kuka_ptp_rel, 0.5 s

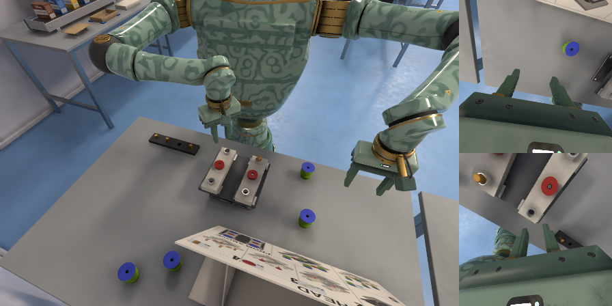R joints 93 20 -95 115 116 -103 88, 368 -29 141, 2 1 -100, 65 -76 1, 30. L joints 113 61 -115 99 124 -94 56, 480 360 167, 0 1 -100, -13 -99 -1, 62. Torso joints 352. Base. Camera 855 129 655, -63 -17 -76, -24 97 -3

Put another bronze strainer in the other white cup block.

R: PTP_REL {A1 -6.71, A2 18.57, A3 -3.58, A4 13.25, A5 -11.37, A6 3.23, A7 -5.64}
R: GRIP(32.6)
